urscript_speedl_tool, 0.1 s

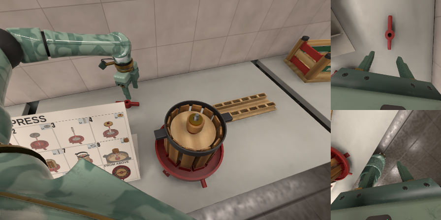R 436 329 75, 0 100 0, 90 0 -44, 60. L -148 463 469, 3 100 -2, 29 1 96, 62. Base. Head 25 52. Camera 1434, 0 79 62, 100 0 0

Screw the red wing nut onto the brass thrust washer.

speedl(in_tool([0.000, 0.000, 0.000, 0.00, 0.00, 0.00]), a=5) # right
rq_move(116) # right
speedl(in_tool([0.120, 0.020, 0.140, 0.00, 0.07, -0.56]), a=5) # left
rq_move(111) # left
set_base([0.000, 0.000, 0.00])
set_head([0.00, 0.00])
